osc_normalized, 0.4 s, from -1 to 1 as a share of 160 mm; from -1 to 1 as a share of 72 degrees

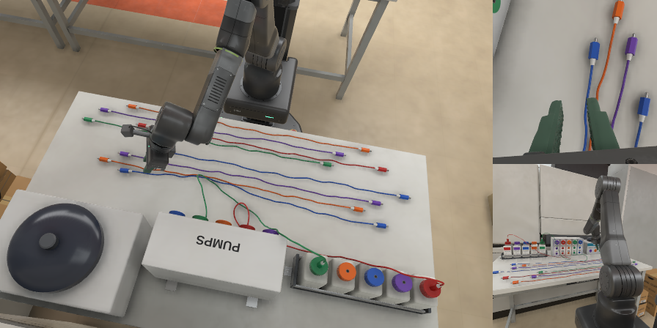R 573 -253 98, 14 -41 -90, -95 -32 0, 24. Base. Camera 967 61 972, -46 -4 -89, -20 98 6

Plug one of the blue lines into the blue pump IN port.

[-0.031, -0.334, -0.153, -0.043, -0.006, -0.231, 0.56, 0.000, 0.000, 0.000]
